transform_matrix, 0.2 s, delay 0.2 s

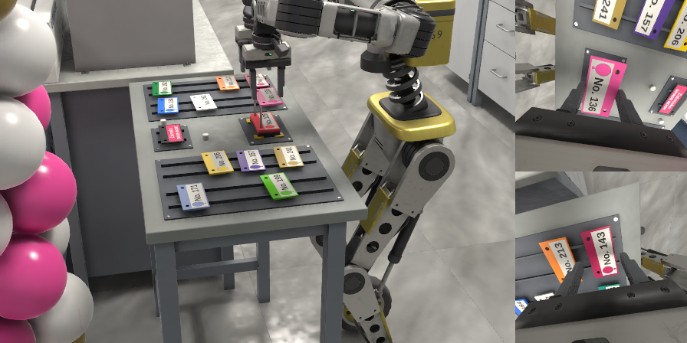R 288 -335 53, 0 0 -100, -100 -1 0, 67. L 330 26 109, 0 1 -100, 100 0 0, 55. Base. Camera 678 1692 765, -17 -87 -46, -98 20 -1
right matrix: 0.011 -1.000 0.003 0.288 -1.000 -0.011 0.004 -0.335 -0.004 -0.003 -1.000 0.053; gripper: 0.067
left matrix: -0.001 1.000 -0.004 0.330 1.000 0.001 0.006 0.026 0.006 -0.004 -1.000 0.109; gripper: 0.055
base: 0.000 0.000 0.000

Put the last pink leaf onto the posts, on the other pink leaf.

right matrix: 0.011 -1.000 0.004 0.288 -1.000 -0.011 0.005 -0.335 -0.005 -0.004 -1.000 0.053
left matrix: -0.001 1.000 -0.002 0.331 1.000 0.001 0.002 0.019 0.002 -0.002 -1.000 0.110; gripper: 0.049
